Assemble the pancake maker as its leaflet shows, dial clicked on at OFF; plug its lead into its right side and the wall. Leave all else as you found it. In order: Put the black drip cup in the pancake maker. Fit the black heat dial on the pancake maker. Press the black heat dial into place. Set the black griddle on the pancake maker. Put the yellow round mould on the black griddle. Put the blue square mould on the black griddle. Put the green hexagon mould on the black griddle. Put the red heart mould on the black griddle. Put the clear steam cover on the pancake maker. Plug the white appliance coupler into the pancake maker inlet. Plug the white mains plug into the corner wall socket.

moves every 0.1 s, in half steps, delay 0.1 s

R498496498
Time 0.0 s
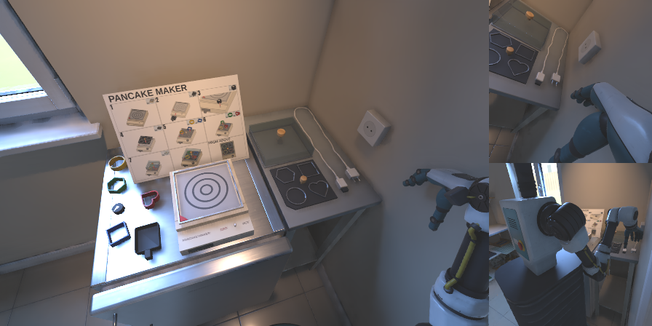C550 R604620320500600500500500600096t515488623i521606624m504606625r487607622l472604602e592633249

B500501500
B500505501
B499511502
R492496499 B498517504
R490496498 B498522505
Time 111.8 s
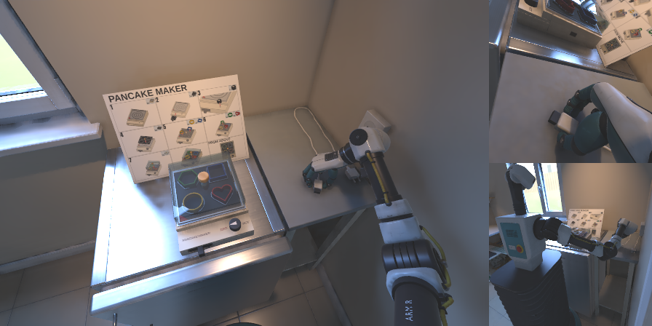C550 R560660361498599490403500524030t516523625i524568626m507569625r490540566l479539559e585624284

Rt499505500i500494500m500495500
Rt500500499i500499499m500495500
Rt500502499i500497499m499500500
Rt501513497i499493498m499497498r500500499l500500499
Rt502524494i498489497m499493497r500500497l500500498
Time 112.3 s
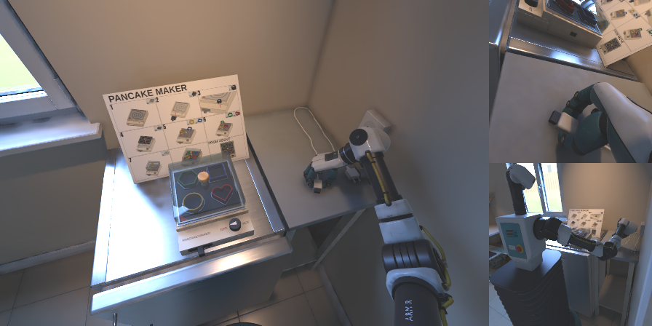C550 R560660361498599490403500524026t515524624i524565625m506565625r490540566l479539559e585624284

Rt503529490i498485495m500488495l501500497
Rr500500497
R498492498t503527491r500500497l501501497
R498484498m499487495r500500497
R492472497500502500500r500500497l500500498
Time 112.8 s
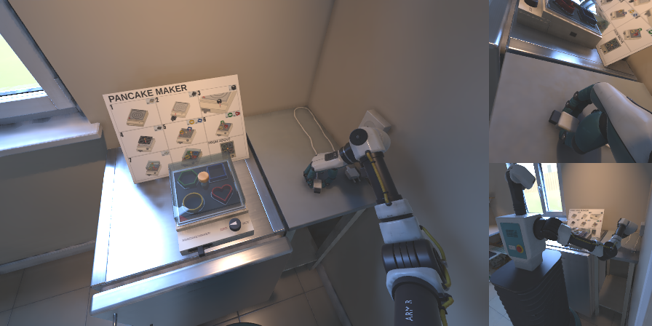C550 R560659361498599490403500524022t514527624i525564625m507565625r490540561l479540555e585624285

R484460497500506500500t504527491i497485495r500500497l500500498
R470460497500516500500
R452470498500526500500
R438484495500534500500r499501498l500501499
R432490494500538500500
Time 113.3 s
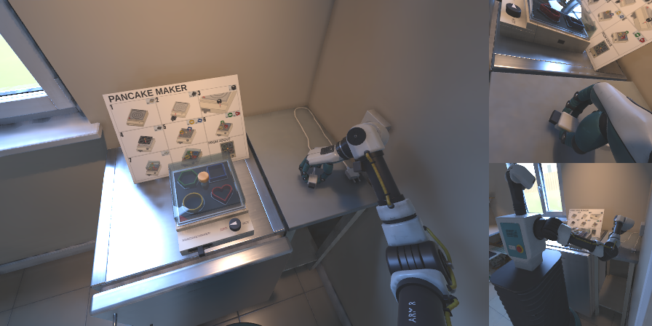C550 R553652361497599490407501536022t514527624i524564625m506565625r491540558l479540553e587624283

R430494494500538500500
R430498496502538500500r500501499l500501499
R428500495502540500500
R428502493500540500500
R428502493500538500500r500502499
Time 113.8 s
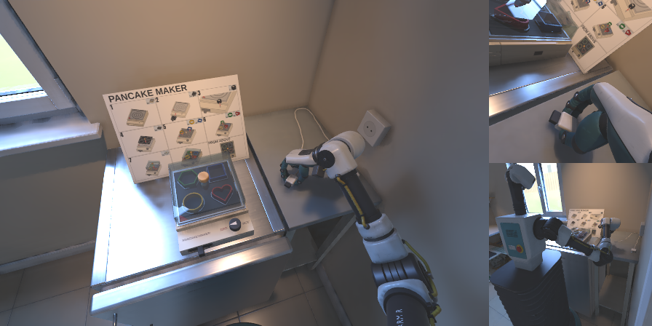C550 R533652360493599492427501569022t514527624i524564625m506565625r490541556l478542551e578636279

R428502493500538500500
R428502493500538500500
R428502495500538500500
R430502494500538498500
R434502494500534498500
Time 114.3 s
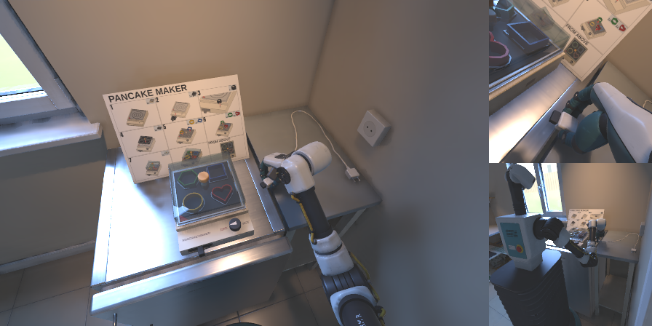C550 R516654359491599494452500588022t514527624i524564625m506565625r490543556l478542551e557648278

R444502494502528498500
R458502497502522498500
R474500497500514500500
R488498498500506500500
hold
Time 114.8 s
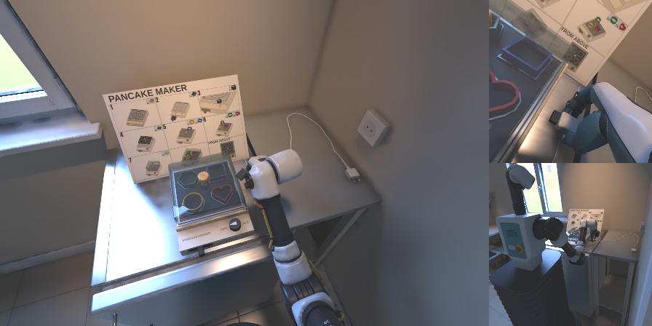C550 R505655359490599497471500596022t514527624i524564625m506565625r490543556l478542551e532653275

hold
R498496498
R496496497500500498500
R494494497501504496500
R490494496501506494500
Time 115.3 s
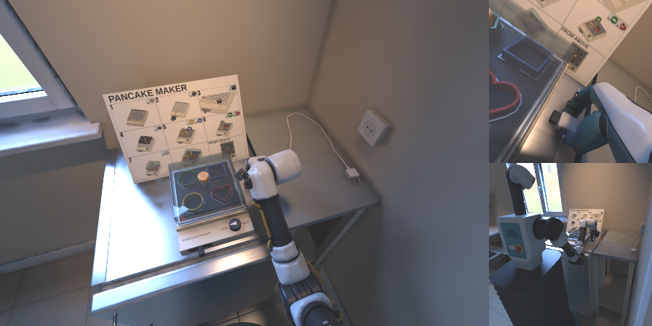C550 R505655359491600497471500596022t514527624i524564625m506565625r490543556l478542551e532653275

R487494494501506494500
R483496493
R483496493
R485496493
R485496493
